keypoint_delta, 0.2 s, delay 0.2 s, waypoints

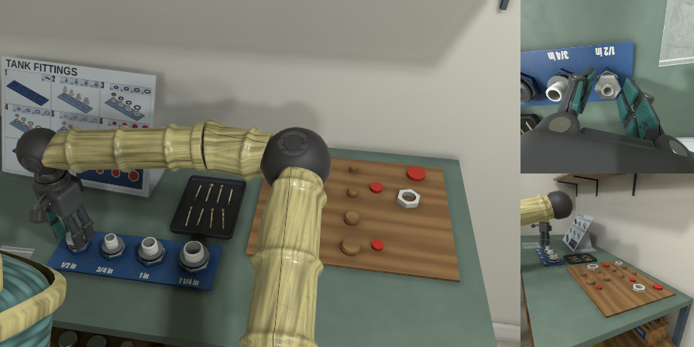R -417 810 706, 0 100 0, -86 0 51, 49. Base. Camera 869, -1 67 74, 100 1 0

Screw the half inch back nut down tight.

R500500500505501530495501471 B500500500
